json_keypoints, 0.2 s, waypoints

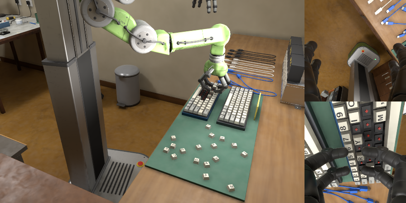R 506 55 852, 5 12 -99, -93 37 0, 19, tips 18 -18 131, 18 17 130, -18 17 131, -18 -17 131. L 425 476 1116, 0 0 -100, 56 -83 0, 126, tips 18 74 147, 18 -74 147, -18 -74 147, -18 74 147. Base. Camera 429 -938 1378, -17 84 -52, 98 20 0
{"right": {"points": [499.8, 40.7, 971.0, 523.9, 47.4, 852.0, 487.5, 62.0, 851.9], "thumb": [18.4, -17.7, 130.6], "index": [18.4, 17.5, 130.5], "middle": [-18.4, 17.3, 130.6], "ring": [-18.4, -17.3, 130.9]}, "left": {"points": [424.2, 476.2, 1235.6, 465.8, 415.8, 1115.7, 383.3, 536.4, 1115.4], "thumb": [18.4, 74.0, 146.6], "index": [18.4, -74.1, 146.5], "middle": [-18.4, -74.1, 146.5], "ring": [-18.4, 74.1, 146.5]}, "base": [0.0, 0.0, 0.000]}

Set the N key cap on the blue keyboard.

{"right": {"points": [506.7, -14.4, 970.8, 531.4, -11.0, 851.8, 496.2, 6.8, 851.5], "thumb": [18.4, -17.6, 130.7], "index": [18.4, 17.7, 130.5], "ring": [-18.4, -17.5, 130.9]}, "left": {"points": [424.1, 476.1, 1235.6, 465.7, 415.8, 1115.7, 383.1, 536.4, 1115.5]}, "base": [-0.2, 0.0, 0.000]}
